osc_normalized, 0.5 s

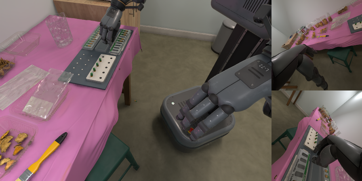R 529 -250 803, 21 -7 -98, 73 68 11, 13, tips 17 32 124, 25 62 124, 6 61 124, -13 40 67. L 449 274 935, 0 0 -100, -100 0 0, 96, tips 17 13 122, 29 -106 123, 6 -107 125, -18 -107 121. Camera 652 367 1206, -24 -58 -78, -93 37 1

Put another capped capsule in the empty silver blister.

[0.298, 0.294, -0.003, -0.209, -0.439, 0.226, 0.73, 0.000, 0.000, 0.000, 0.000, 0.000, 0.000, 0.000, 0.000, 0.000, 0.000, 0.000, 0.000, 0.000, 0.000, 0.000, 0.000, 0.000, 0.000, -1.00, 0.000, 0.000, 0.000, 0.000, 0.000, 0.000, 0.000, 0.000, 0.000, 0.000, 0.000, 0.000]
